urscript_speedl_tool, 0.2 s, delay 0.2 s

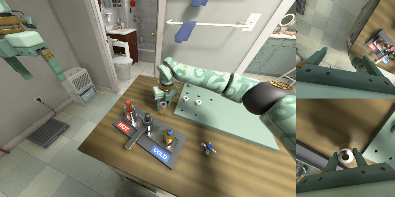R 80 391 358, 1 100 0, 97 -1 25, 47. L -339 168 284, 0 100 0, 100 0 -8, 110. Base. Camera 441, 0 69 73, 100 0 0

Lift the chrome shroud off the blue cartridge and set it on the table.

speedl(in_tool([-0.002, -0.001, 0.013, 0.00, 0.00, 0.00]), a=5) # right
rq_move(170) # right
speedl(in_tool([0.000, 0.000, 0.000, 0.00, 0.00, 0.00]), a=5) # left
rq_move(0) # left
set_base([0.000, 0.000, 0.00])
